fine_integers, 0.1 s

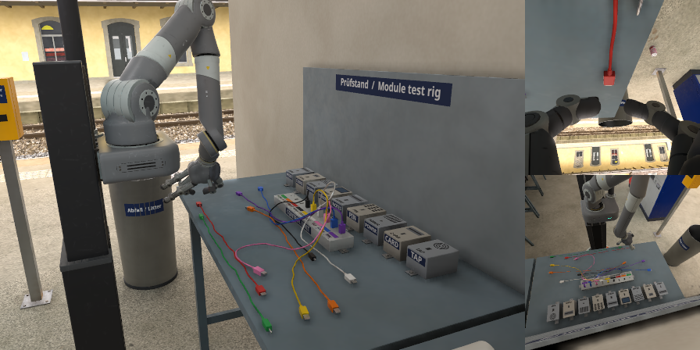R 288 298 58, -8 59 -81, -100 -2 8, 28, tips 0 -27 158, 30 124 157, 0 24 160, -30 125 157. Base. Camera -35 -1163 554, 35 89 -28, 93 -38 -3
28760,29790,5790,-18783,18988,6973,2760,0,-2661,15791,3034,12449,15693,0,2429,16022,-3034,12489,15680,0,0,0

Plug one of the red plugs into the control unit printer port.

28766,30084,5088,-18830,18949,6997,2745,0,-2650,15796,3034,12439,15746,0,2411,16051,-3034,12450,15696,1,0,-1
